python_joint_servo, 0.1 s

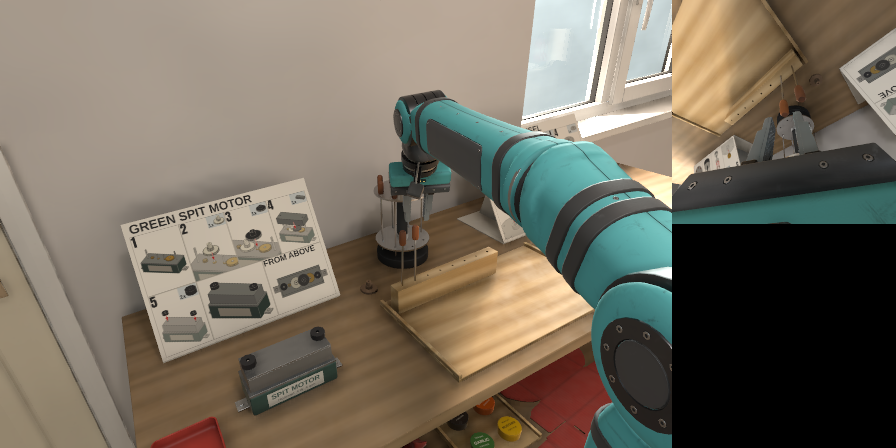R joints 10 -10 103 -3 71 12, 602 -107 242, 27 -10 -96, 36 93 0, 27. Base. Camera -115 296 651, 85 -27 -46, -34 -94 -8
arm.servo_j([0.174, -0.181, 1.790, -0.057, 1.245, 0.207])
arm.gripper.move(0.027)
base.move(0.000, 0.000, 0.000)

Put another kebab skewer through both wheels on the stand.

arm.servo_j([0.175, -0.174, 1.807, -0.057, 1.220, 0.207])
